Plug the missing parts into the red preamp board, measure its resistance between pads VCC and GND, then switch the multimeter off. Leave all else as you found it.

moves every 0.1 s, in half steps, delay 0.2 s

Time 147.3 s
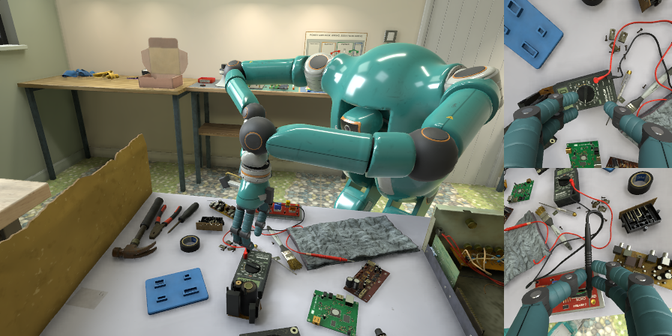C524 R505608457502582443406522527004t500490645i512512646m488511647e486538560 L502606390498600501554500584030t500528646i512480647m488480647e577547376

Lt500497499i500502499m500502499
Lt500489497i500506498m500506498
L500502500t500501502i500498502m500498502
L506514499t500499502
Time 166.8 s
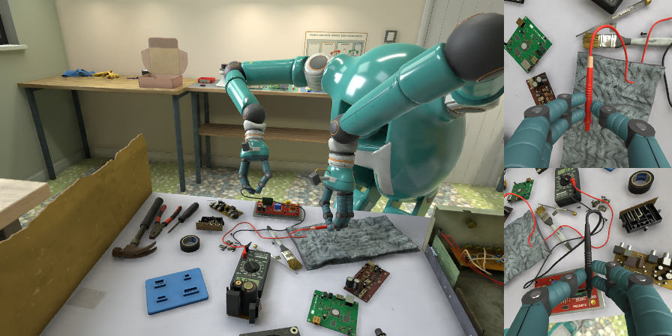C524 R505608457502582443406522527004t500490645i512511646m488511647e486539560 L552608411494598482471516595004t500511645i512490646m488490647e586504372

L502538475516556489500e519520482
L500534488513544494500e507518491
L500536498508526497500e493524497
L500538500e488526500
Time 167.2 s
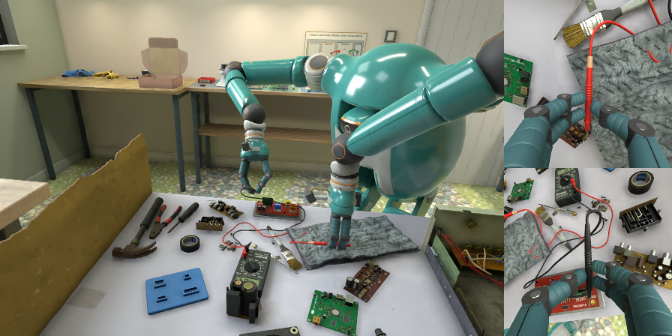C524 R505608457502582443406521527004t500490645i512511646m488511647e486539560 L553616403499600497517504598004t500511645i512490646m488490647e593508366

L500532500
L498520500
L502512500
L500502500
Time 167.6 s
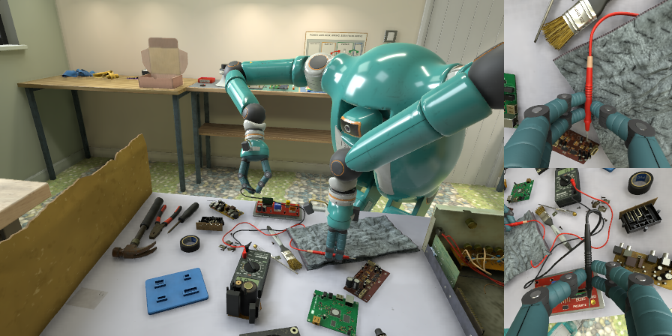C524 R505608457502582443406521527004t500490645i512511646m488511647e486539560 L552623403500600500529500596004t500511645i512490646m488490647e591513366

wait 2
Lt500486493i500511495m500511495
Lt500494497i500504498m500504498
Lt500503500i500496500m500496500
Lt500507500i500494500m500494500
Lt500507500i500494500m500494499
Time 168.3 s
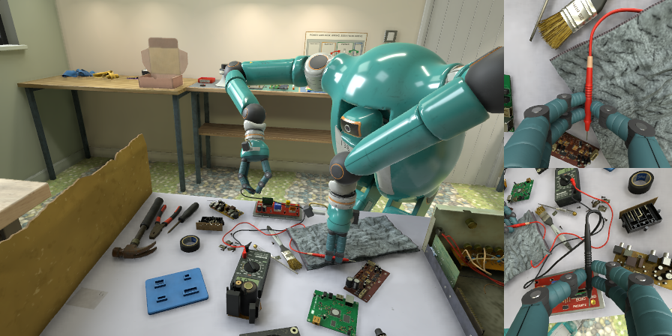C524 R505608457502582443406522527004t500490645i512511646m488511647e486539560 L553625403500600500528500596004t500511645i512490646m488490647e591514366

Lt500506501i500494501m500495500
Lt500504501m500498500
hold
L500494500t500502500i500498500
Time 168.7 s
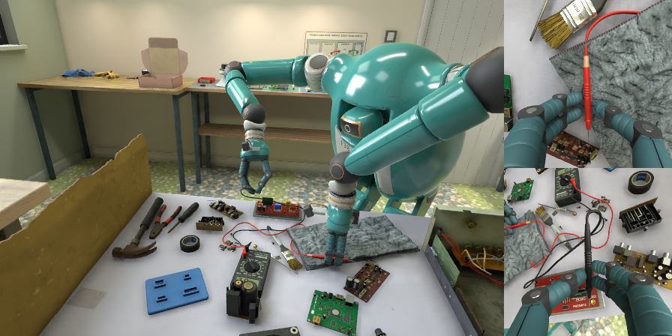C524 R505608457502582443406521527004t500490645i512511646m488511647e486539560 L553625403500600500528500596016t500517645i512484646m488484646e591514366

L500478500
L500460500t500501500i500500499
L500444500t500498500i500502500
L500450500
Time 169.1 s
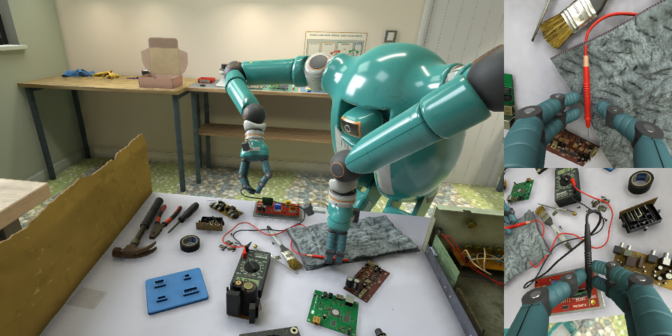C524 R505608457502582443406522527004t500490645i512511646m488511647e486539560 L553623403500600500528500596020t500520646i512482647m488483647e592512365

L500474500
hold
hold
hold
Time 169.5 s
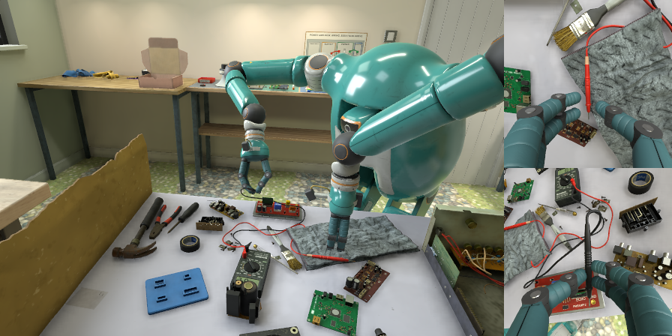C524 R505608457502582443406521527004t500490645i512511646m488511647e486539560 L552613403499600500529500596018t500518646i512483647m488483647e595507365

L483478497497514509500t500501500i500499500m500499500e503482506
L462458490493530517500
L428456480487542520500
L400468473485550521500t500501500i500499500
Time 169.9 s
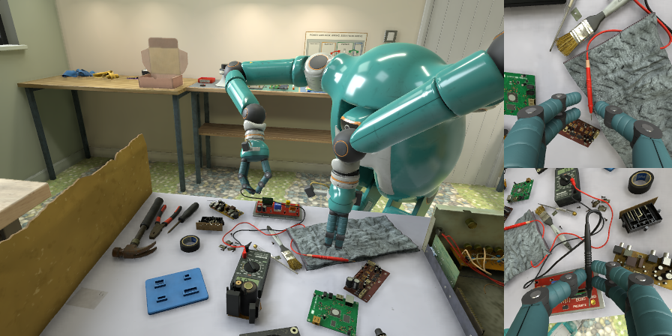C524 R505608457502582443406522527004t500490645i512511646m488511647e486539560 L550610402495600499535503594018t500518646i512483647m488483647e596505365

L383480470486556513500e457502524
L381492468490556500500e444514528
Re500498500 L385502469494552489500e434534532
L393510470499548480500
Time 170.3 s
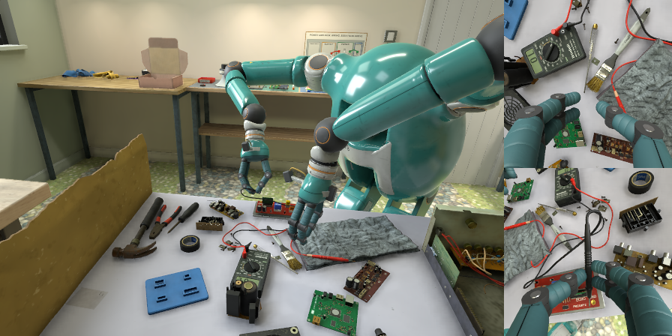C524 R505608457502582443406521527004t500490645i512511646m488511647e486539560 L528604396482598493566517573020t500519646i512482647m488482647e592502368

L408520475502544477500
L426528480504540477500
L453526488503528483500
L481512493503512493500
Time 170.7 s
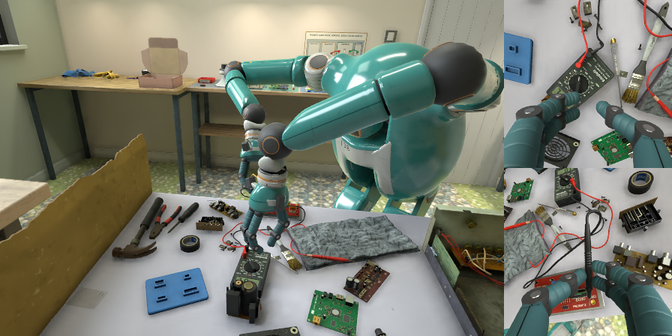C524 R505608457502582443406521527004t500490645i512511646m488511647e486539560 L507608390495600498588505547020t500519646i512482647m488482647e577513376

L495500497
hold
Lt500499500i500501500m500501500
L496510501t500498499i500502499
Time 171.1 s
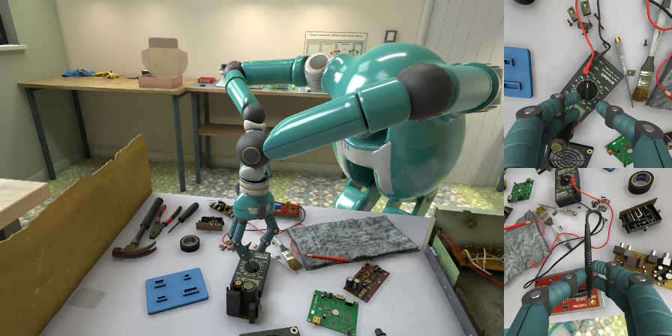C524 R505608457502582443406521527004t500490645i512511646m488511647e486539560 L503610389501600501592499539020t500519646i512482647m488482647e571521381

L493526505498502500500t500492497i500506498m500506498
L495534507t500497499i500503499m500502499
L497532505t500493498i500506498m500506498
L498528502t500503502i500498501m500498501
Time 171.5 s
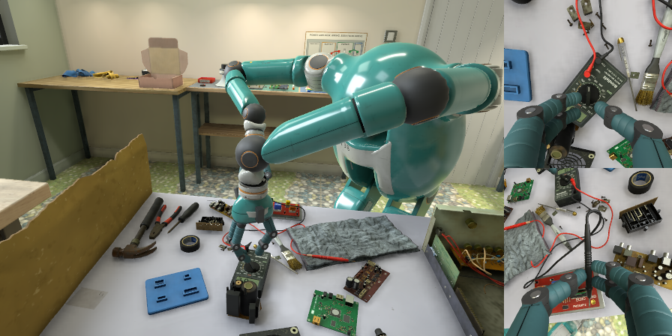C524 R505608457502582443406521527004t500490645i512511646m488511647e486539560 L502614390500600500593500538013t500515644i512485646m488485646e570523382

L500520500t500497500i500502500m500502500
L500512500t500503501i500498501m500498501
L500504500t500502501i500499501m500499501
hold
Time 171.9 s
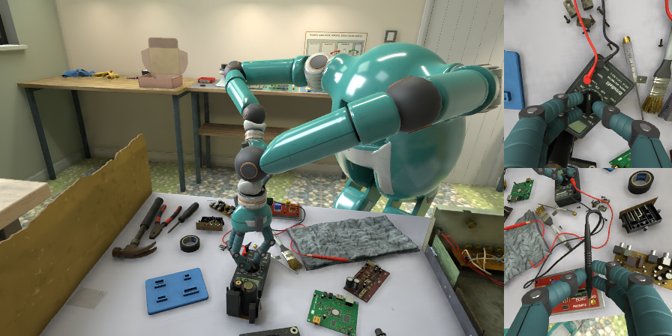C524 R505608457502582443406521527004t500490645i512511646m488511647e486539560 L502619390500600500592500538010t500514645i512487646m488486646e568527383

Lt500497501i500503501m500503501
Li500504500m500505500
Lt500495500i500501500
Lt500495500m500506500
Lt500500499m500505500
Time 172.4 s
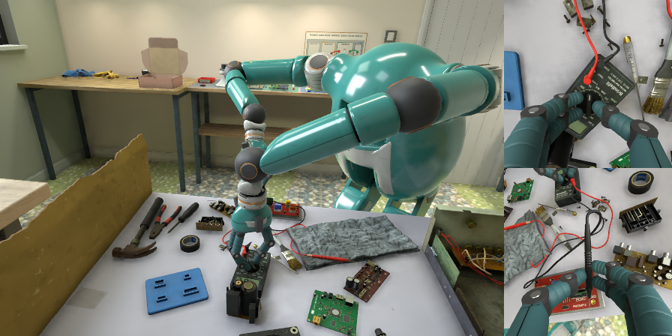C524 R505608457502582443406521527004t500490645i512511646m488511647e486539560 L502619390500600500593500538009t500513646i512486647m488487647e568527383

Lt500501500m500505500
Lt500495498i500504499m500503498
Lt500492497i500505498m500503497
Lm500503498
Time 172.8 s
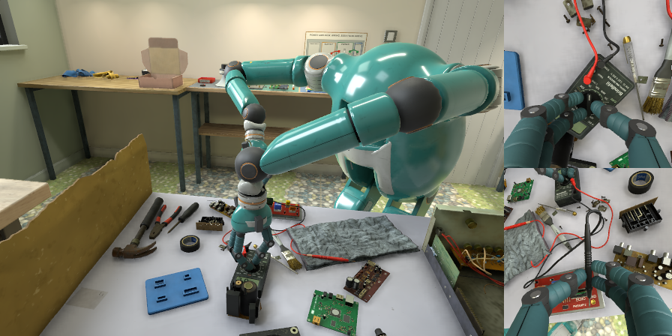C524 R505608457502582443406522527004t500490645i512511646m488511647e486539560 L502619390500600500593500538006t500513646i512486647m488492647e568527383

Lt500494498
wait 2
L500504498500462502500m500505498
L500506498500426502500e493492507
L500506498500410502500
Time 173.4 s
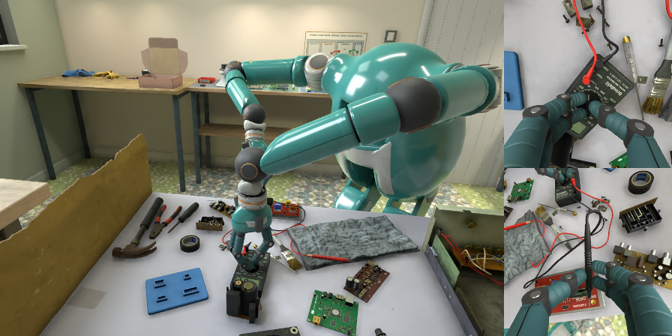C524 R505608457502582443406521527004t500490645i512511646m488511647e486539560 L502619390500600500593500538002t500510645i512490645m488491646e568527383

L500506498500408502500
L500506500500408502500
L500504500498406502500
L500504500498406502500
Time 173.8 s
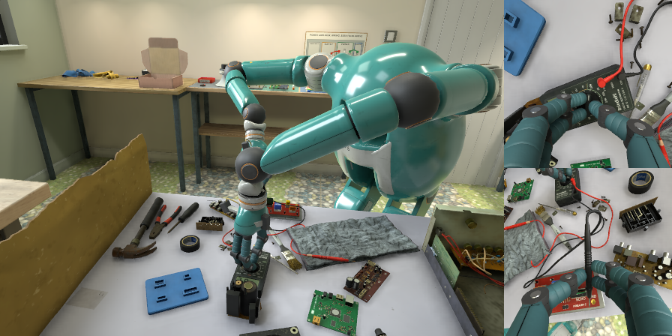C524 R505608457502582443406522527004t500490645i512511646m488511647e486539560 L502619390500600500555500583002t500510645i512490645m488491646e568525384

L500504500500408502500
L500504500500408502500e493490509
L500504500500408502500
L500504500500406502500
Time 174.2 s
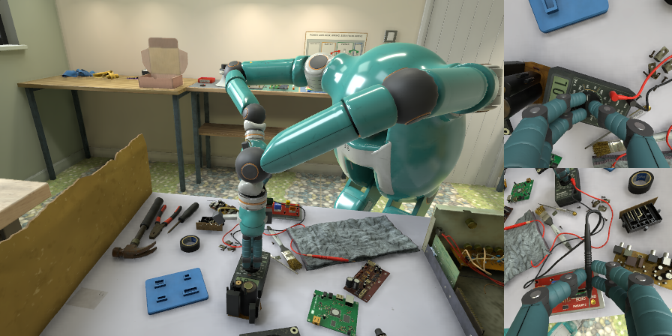C524 R505608457502582443406521527004t500490645i512511646m488511647e486539560 L502619390500600500490500600002t500509645i512490645m488491646e567524385

L500504500500408502500t500497499i500504499m500504499
L500504500500408502500e492488514
L500504500500410502500
L500504500500426502500
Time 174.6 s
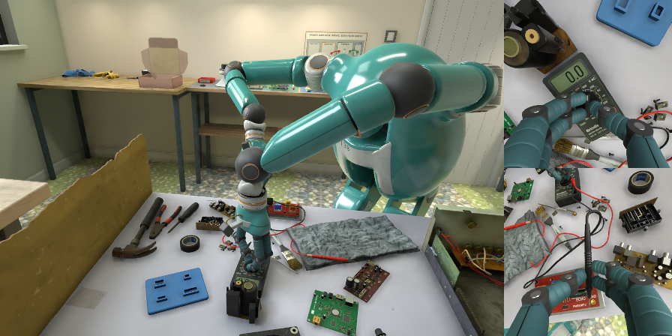C524 R505608457502582443406521527004t500490645i512511646m488511647e486539560 L502619390500600500430500571001t500509645i512489645m488491646e566521386

L500504502500446500500i500501500m500506498
L498504502500470500500
hold
hold
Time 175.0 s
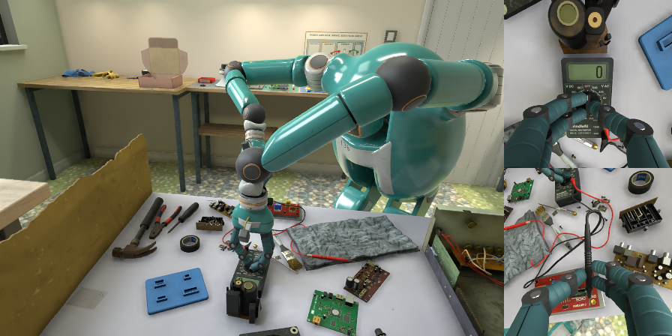C524 R505608457502582443406521527004t500490645i512511646m488511647e486539560 L502619390500600500403500525001t500509645i512491645m488491646e565519389

L498502502
L498500502t500498499m500504498
Lt500499500i500501500m500501500
L500500500t500501500i500499500m500499500
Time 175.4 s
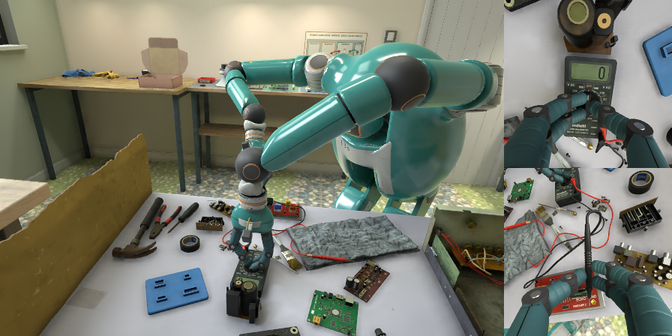C524 R505608457502582443406521527004t500490645i512511646m488511647e486539560 L502619390500600500402500521001t500509645i512491645m488491647e564519389

Lt500502500i500497500m500498500
Lt500504500i500496500m500496500
Lt500504500i500496500m500496500
Lt500504500i500499500m500496500
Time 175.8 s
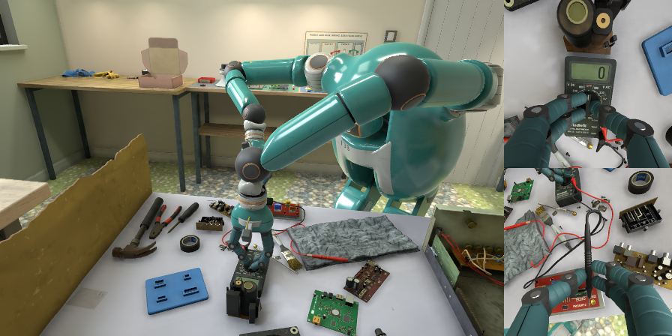C524 R505608457502582443406521527004t500490645i512511646m488511647e486539560 L502619390500600500402500521003t500510645i512490646m488489647e564519389

Lt500503500i500499501
L500498500i500499501m500499500
L500488500i500498501
L500474500
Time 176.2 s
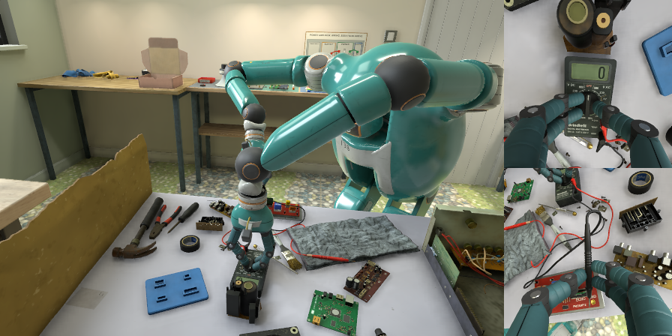C524 R505608457502582443406521527004t500490645i512511646m488511647e486539560 L502619390500600500402500521011t500515645i512487646m488485647e564519389

L500458500
L500452500
L500466500
hold
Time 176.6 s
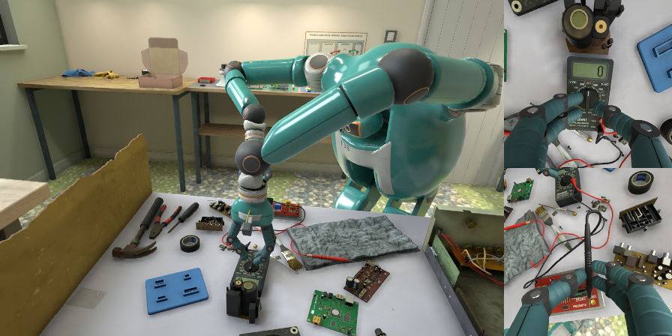C524 R505608457502582443406521527004t500490645i512511646m488511647e486539560 L502614390500600500402500521013t500516645i512486647m488485647e565515388

hold
L500500500
R506498497 L500496500t500504500i500496500m500496500
R526492483502508498500 L500478500500498500500t500513500i500487500m500488500
R551486469503516493500 L500460500t500513500i500487500m500487500
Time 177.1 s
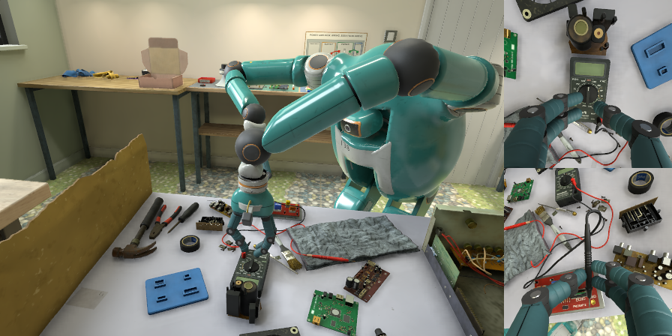C524 R505608457502582443406522527004t500490645i512511646m488511647e486539560 L502610390500600500402500521013t500516645i512485647m488485647e566512388

R579484452503524491500e484554422 L505450503
R597486440504530489500e486572387 L509452507
R606488435505532485500e498580362 L514454510
R606492435507534481500e513576352 L520458513
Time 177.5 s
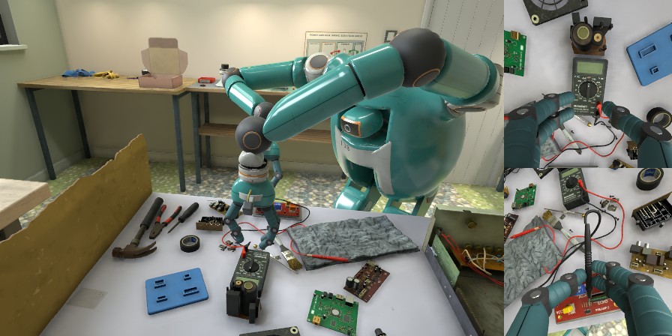C524 R515606451500583444411525537004t500490645i512511646m488511647e484546551 L503603391500600500402500520037t500528645i512474647m488474647e568507387

R606494433511534480500 L525458516
R604498435517534479500 L525462516
R606502435521534478500 L514476510e511472504
R606506435524534477500 L505494503
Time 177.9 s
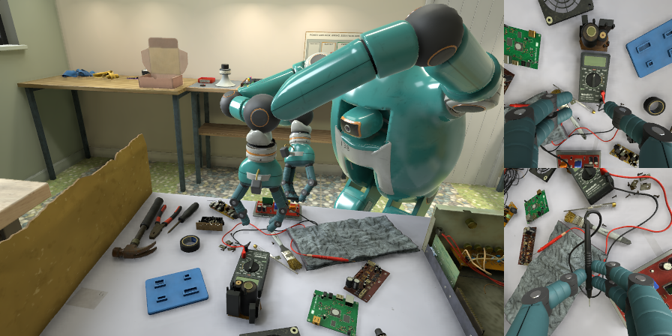C524 R538604437498586450426532559004t500490645i512511646m488511647e486562519 L506593393500600500402500520040t500529645i512472647m488472647e572499387

R606512433529536481500
R606518433534536484500 L500502500
R606526435537536490500e609496381
R597538440539536493500e605478394
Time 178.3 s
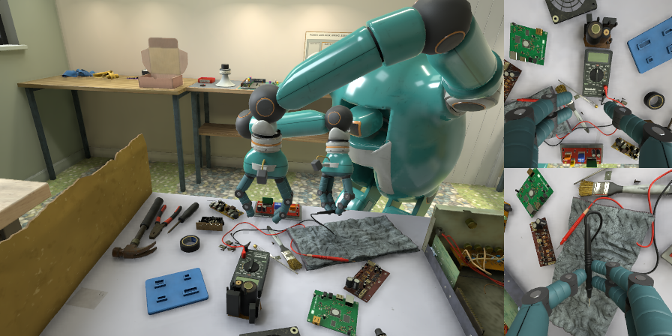C524 R561606424500594467450529582004t500490645i512511646m488511647e503569488 L508590395500600500402500521040t500529645i512472647m488472647e574495387

R571548455534530496500e591484427
R544554470526524498500
R520552484514514500500
R505546495
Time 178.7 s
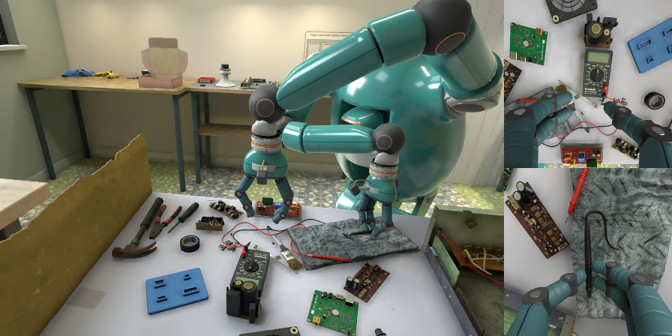C524 R581614412501600494474506596004t500490645i512511646m488511647e526567466 L508590395500600500402500521040t500529645i512472647m488472647e574495387

R498532500
R498522500
hold
R500504500m500487494
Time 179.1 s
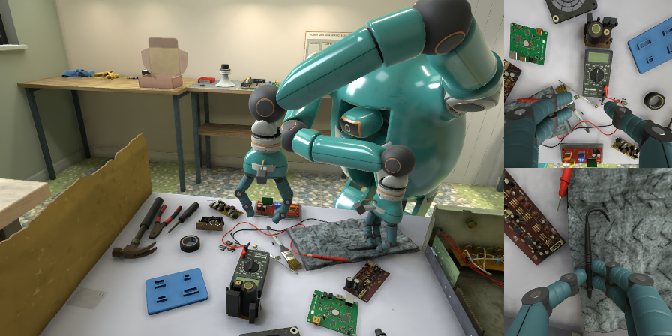C524 R583623410500600501480499598004t500490645i512511646m488511647e532569465 L508590395500600500402500521040t500529645i512472647m488472647e574495387

hold
hold
Ri500489496m500488495
Rt500510495i500492497m500492497
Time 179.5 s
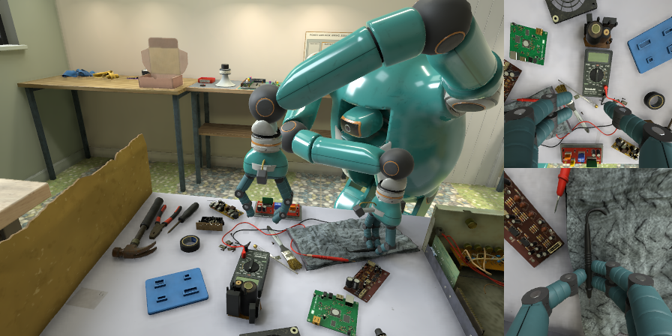C524 R583624410501600500480500598004t500490645i512511646m488511646e532570465 L508590395500600500402500521040t500529645i512472647m488472647e574495387

Rt500500499i500500499m500500499
Rt500493500i500505500m500505500
Rt500492500m500506500
Rt500493501i500506501m500506501
Rt500495501m500506501
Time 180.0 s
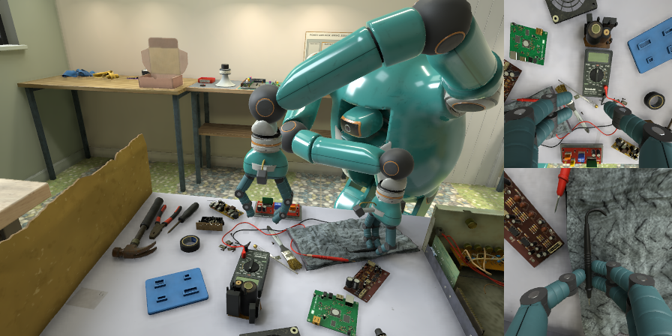C524 R583624410501600500480500598007t500488645i512512646m488512646e532570465 L508590395500600500402500521040t500529645i512472647m488472647e574495387

Rt500499501i500504502
R500498500t500496500i500509501m500509501
R500486500t500490500i500517501m500517500
R500470500i500518500m500517500
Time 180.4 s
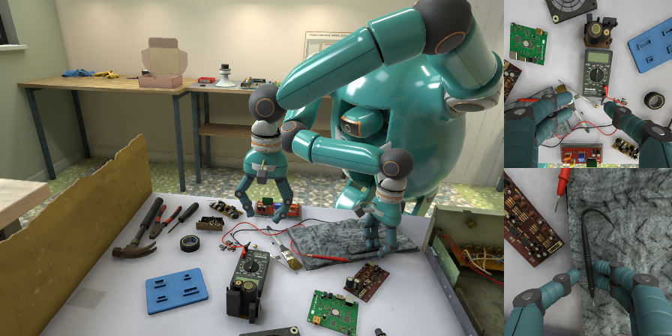C524 R583624410501600500480500598018t500481646i512516646m488517646e532570465 L508590395500600500402500521040t500529645i512472647m488472647e574495387

R500450500i500509500m500508500
R500436500i500500499m500499500e487464486
R500430498i500496500e484448480
R500426498e482436479
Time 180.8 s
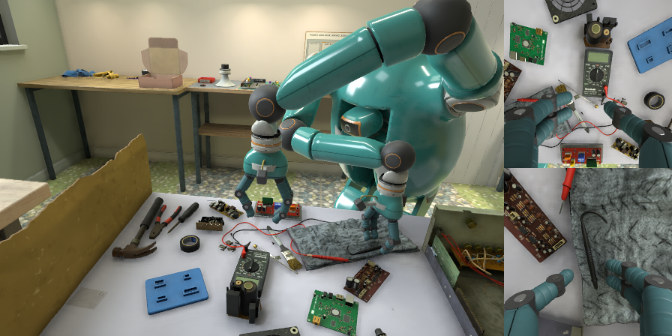C524 R583618410501600500480500598043t500472646i512532647m488532647e531567464 L508590395500600500402500521040t500529645i512472647m488472647e574495387

R500426500e482426479
R500432500e483424483
R500458500e490450490
R500486500
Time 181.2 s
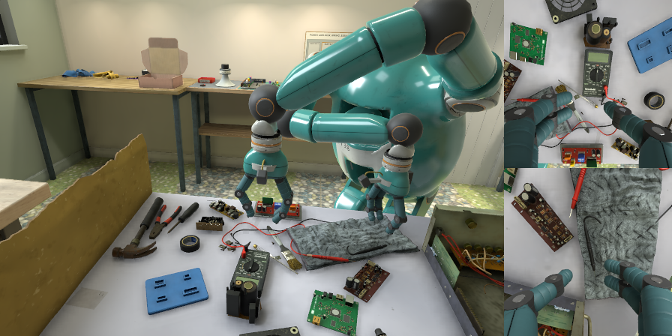C524 R583603410500600500480500598040t500471646i512529647m488529647e527554459 L508590395500600500402500521040t500529645i512472647m488472647e574495387

hold
hold
hold
hold
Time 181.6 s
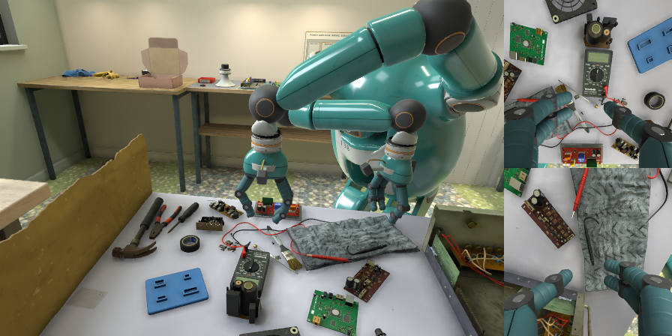C524 R583597410500600500480500598040t500471646i512528647m488528647e526548458 L508590395500600500402500521040t500529645i512472647m488472647e574495387

hold
hold
hold
hold
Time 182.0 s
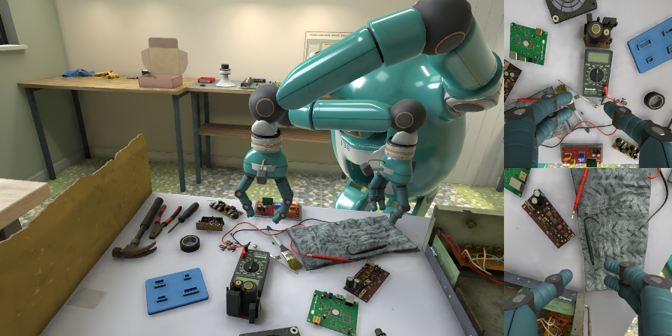C524 R583597410500600500480500598040t500471646i512528647m488528647e526548458 L508590395500600500402500521040t500529645i512472647m488472647e574495387

hold
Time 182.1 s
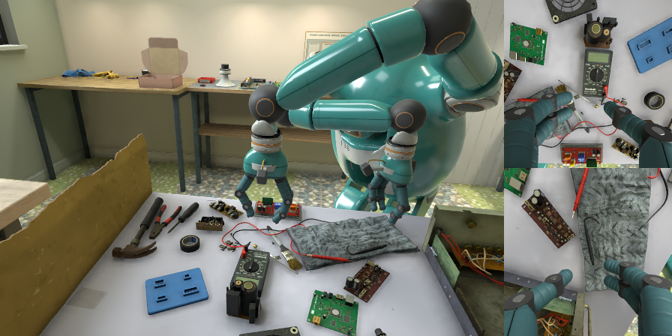C524 R583597410500600500480500598040t500471646i512528647m488528647e526548458 L508590395500600500402500521040t500529645i512472647m488472647e574495387

hold
hold
hold
hold
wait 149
done
